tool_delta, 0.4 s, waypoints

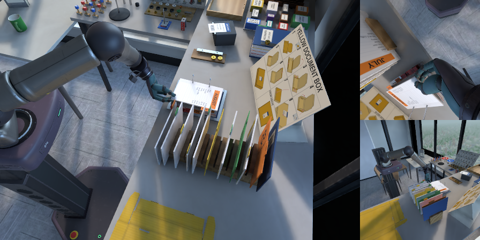R -49 824 653, 94 25 -21, -30 93 -22, 2, tips 16 38 124, 28 56 125, 7 53 125, -9 41 57, -21 38 54. Base. Camera 882, -1 84 54, 100 2 0

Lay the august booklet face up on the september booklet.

R497503472500500500514t499494500i497507499m500509499r500499506l500500503 B500500500
